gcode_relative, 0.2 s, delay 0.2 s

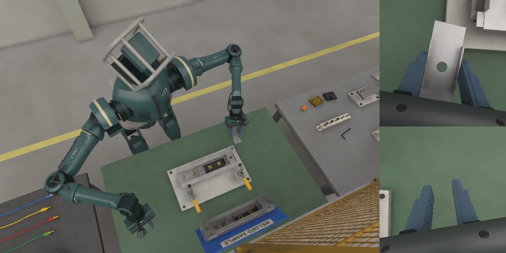R 529 -324 1017, 42 0 -91, 1 -100 1, 25. L 408 325 931, 40 -15 -90, -39 -92 -2, 39. Base. Camera 655 -239 2067, -34 30 -89, 61 79 3

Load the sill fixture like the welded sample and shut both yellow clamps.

T2 G91 G1 X-2.0 Y-44.6 Z7.8 A0.2 B-0.1 C1.4 S29.5
